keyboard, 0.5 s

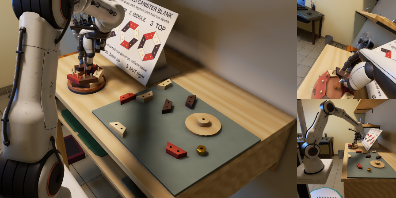R -237 598 1093, -17 98 -5, -39 -2 92, 22, tips 22 44 176, 34 88 178, 9 87 178, -14 60 79, -31 59 72. Base. Camera 661, 1 57 82, 100 -2 0

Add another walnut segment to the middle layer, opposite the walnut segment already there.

> d1 r51 z9 thumb 0 -9 1 index 0 6 1 middle 0 6 1
